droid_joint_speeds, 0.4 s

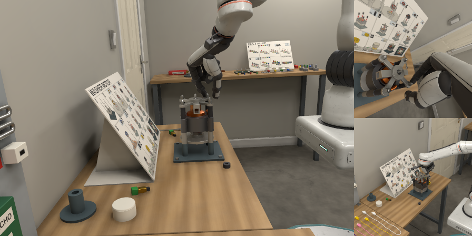R joints -16 -2 122 -69 77 55, 500 -33 996, -23 -25 -94, 71 -71 2, 9, tips 23 48 176, 22 94 180, 9 62 105, -14 57 94, -30 55 85. Torso joints 470. Base. Camera 599 871 1165, 2 -96 -27, -100 0 -6

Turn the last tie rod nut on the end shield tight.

[0.01, -0.02, 0.02, 0.00, -0.01, 0.00, 0.96, 0.000, 0.000, 0.000, -0.001, -0.006, -0.003, 0.000, 0.000, 0.000, 0.000, 0.000, 0.000, 0.000, 0.000, 0.000, 0.000, 0.000, 0.000, 0.000]
